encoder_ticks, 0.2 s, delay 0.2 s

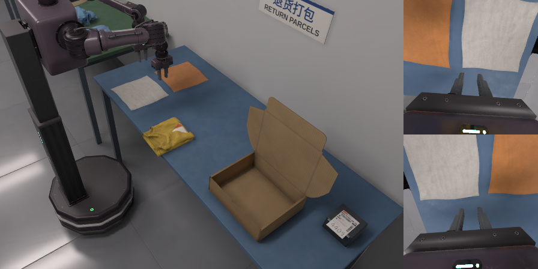R joints 92 21 -115 81 -65 5 61, 522 -105 950, 0 0 -100, 100 1 0, 31. L joints 85 24 -105 80 -73 -1 56, 521 115 950, 0 0 -100, -100 0 0, 30. Torso joints 849. Base. Camera -287 -1461 2042, 45 55 -70, 80 -61 4
3094,2285,734,2973,1305,2106,2739,31,3019,2326,855,2958,1221,2031,2683,30,849,0,0,2048

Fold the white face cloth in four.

3020,2224,715,2867,1351,2093,2710,31,2959,2296,830,2873,1281,2015,2634,30,849,0,0,2048
